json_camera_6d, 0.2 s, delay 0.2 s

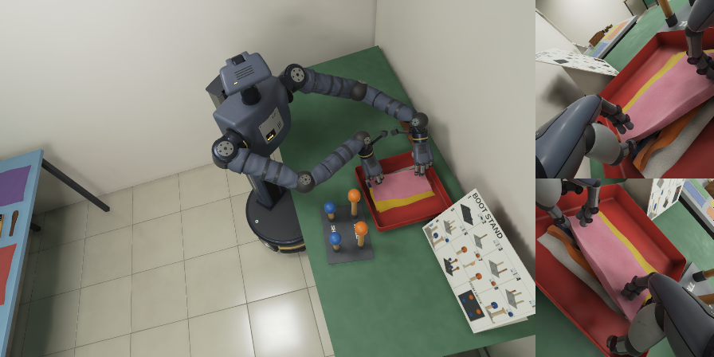R 480 -24 1611, 16 32 93, 45 82 -36, 66, tips 15 6 124, 24 87 125, 6 88 125, -10 40 66, -21 39 59. L 662 -36 1562, 25 63 73, 6 -77 64, 15, tips 15 -31 124, 24 -61 126, 7 -62 126, -10 -41 63, -21 -39 58. Base. Camera 1489, -21 -50 -84
{"right": {"position": [0.480, -0.024, 1.611], "rotation": [0.879, -0.476, 0.014, 0.449, 0.819, -0.358], "gripper": 0.066, "thumb": [0.015, 0.006, 0.124], "index": [0.024, 0.087, 0.125], "middle": [0.006, 0.088, 0.125], "ring": [-0.010, 0.040, 0.066], "little": [-0.021, 0.039, 0.059]}, "left": {"position": [0.662, -0.036, 1.562], "rotation": [-0.967, 0.116, 0.226, 0.058, -0.767, 0.640], "gripper": 0.015, "thumb": [0.015, -0.031, 0.124], "index": [0.024, -0.061, 0.126], "middle": [0.007, -0.062, 0.126], "ring": [-0.010, -0.041, 0.063], "little": [-0.021, -0.039, 0.058]}, "base": [0.000, 0.000, 0.000]}

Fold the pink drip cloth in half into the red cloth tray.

{"right": {"position": [0.477, -0.032, 1.594], "rotation": [0.879, -0.476, 0.016, 0.445, 0.809, -0.384], "gripper": 0.066, "thumb": [0.015, 0.007, 0.124], "index": [0.023, 0.087, 0.125], "middle": [0.006, 0.088, 0.125], "ring": [-0.010, 0.040, 0.066], "little": [-0.021, 0.039, 0.059]}, "left": {"position": [0.661, -0.042, 1.564], "rotation": [-0.969, 0.112, 0.220, 0.053, -0.777, 0.627], "gripper": 0.025, "thumb": [0.015, -0.027, 0.125], "index": [0.024, -0.067, 0.125], "middle": [0.006, -0.067, 0.125], "ring": [-0.010, -0.041, 0.066], "little": [-0.021, -0.039, 0.059]}, "base": [0.000, 0.000, 0.000]}
